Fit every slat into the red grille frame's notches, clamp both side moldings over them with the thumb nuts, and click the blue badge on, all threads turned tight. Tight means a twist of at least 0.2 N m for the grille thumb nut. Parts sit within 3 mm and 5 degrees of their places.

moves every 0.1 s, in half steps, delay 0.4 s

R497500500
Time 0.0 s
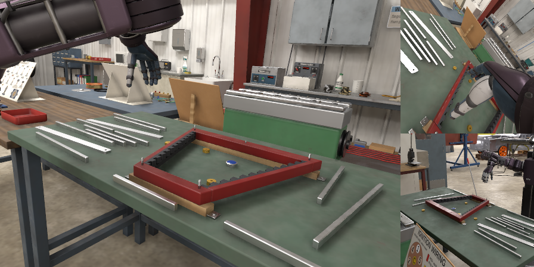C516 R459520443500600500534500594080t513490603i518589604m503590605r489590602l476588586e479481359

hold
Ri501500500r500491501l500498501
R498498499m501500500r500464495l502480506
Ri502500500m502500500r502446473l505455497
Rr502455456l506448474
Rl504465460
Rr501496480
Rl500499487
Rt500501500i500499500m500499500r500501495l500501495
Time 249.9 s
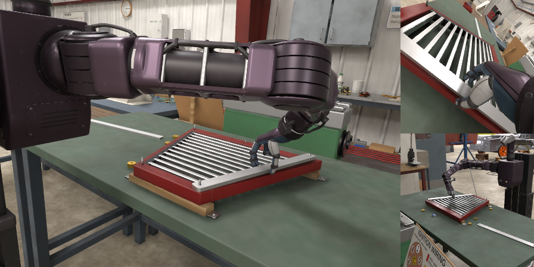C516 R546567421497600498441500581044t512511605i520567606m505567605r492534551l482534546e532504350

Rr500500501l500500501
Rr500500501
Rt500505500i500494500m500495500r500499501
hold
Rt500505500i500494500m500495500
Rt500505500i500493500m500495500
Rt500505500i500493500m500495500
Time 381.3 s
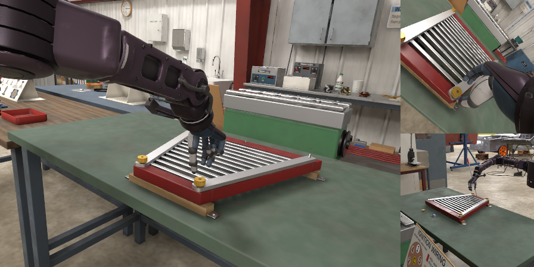C516 R504556391500600500551500586037t512514604i519564605m505564605r492534555l482533549e454496319

hold
B503499502
B509495507
B517491513
B526487520
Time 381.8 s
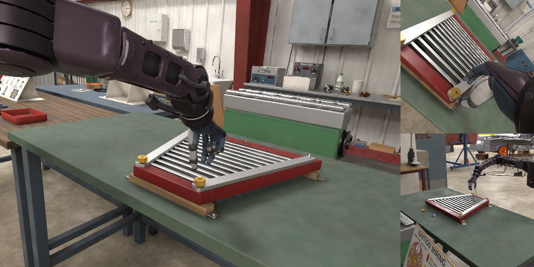C516 R504555391500600500551500586037t512514604i519564605m505564605r492534555l482533549e454495319

B534483526
B541479531
B547477535
B553475539
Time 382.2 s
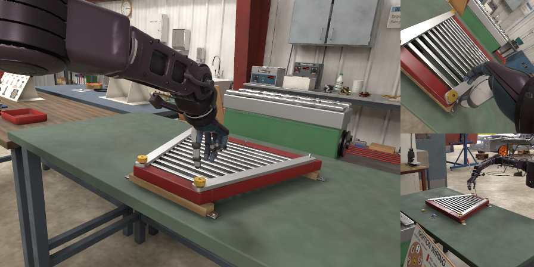C516 R506554394500600500549500587037t512514604i519564605m505564605r492534555l482533549e459495321

B558472544
B561470546
B564470548
B566469549
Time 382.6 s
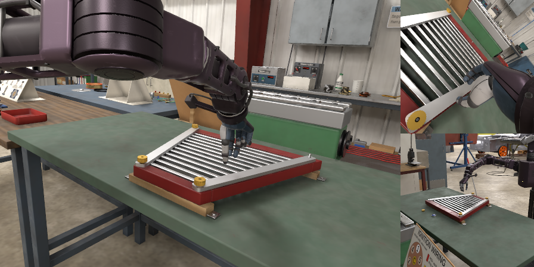C516 R523555406500600500542500591037t512514604i519564605m505564605r492534555l482533549e481495330

B564469548
B563470547
B562471547
B558472543
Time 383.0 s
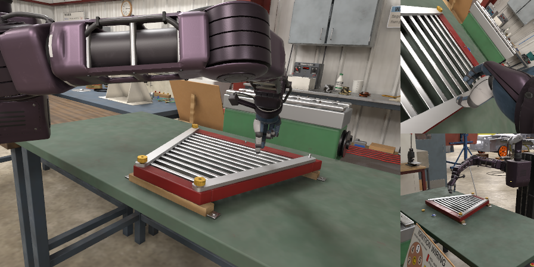C516 R546554429500600500529500596037t512514604i519564605m505564605r492534555l482533549e514495348

B554474540
B548477536
B541480532
B533483526
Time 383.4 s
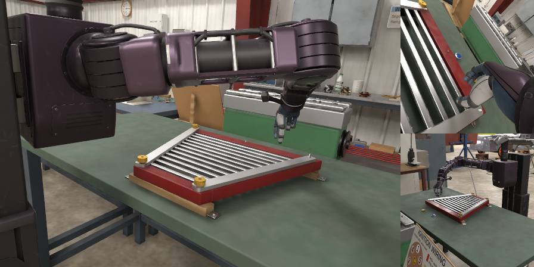C516 R566555455500600500516500599037t512514604i519564605m505564605r492534555l482533549e546495370

B526487520
B518491513
B510495507
hold
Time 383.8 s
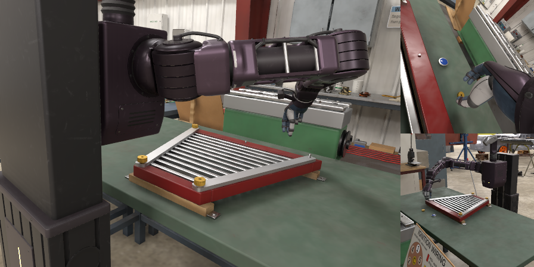C516 R579555478500600500505500600037t512514604i519564605m505564605r492534555l482533549e568495391

hold
hold
hold
hold
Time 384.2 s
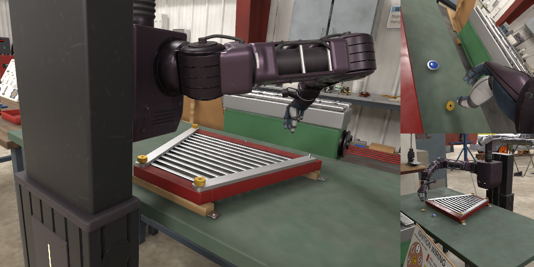C516 R583555487500600500500500600037t512514604i519564605m505564605r492534555l482533549e576495400

hold
hold
R498498499
R503498495500496500500
